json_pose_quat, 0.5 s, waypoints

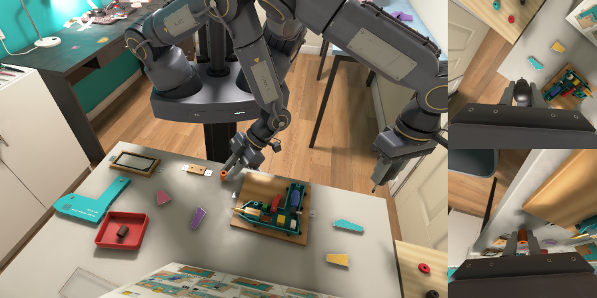R 352 8 26, 21 -61 -77, 94 33 0, 21. L 501 354 165, 1 -1 -100, 22 -98 2, 31. Base. Camera 850 -16 616, -72 2 -70, 6 100 -2
{"right": {"position": [0.352, 0.008, 0.026], "rotation": [0.278, 0.543, 0.767, -0.198], "gripper": 0.021}, "left": {"position": [0.501, 0.354, 0.165], "rotation": [0.008, 0.994, 0.110, 0.004], "gripper": 0.031}, "base": [0.000, 0.000, 0.000]}

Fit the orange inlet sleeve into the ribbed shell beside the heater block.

{"right": {"position": [0.376, 0.022, 0.075], "rotation": [0.219, 0.606, 0.760, -0.084], "gripper": 0.014}, "left": {"position": [0.500, 0.354, 0.165], "rotation": [0.007, 0.994, 0.110, 0.005], "gripper": 0.000}}
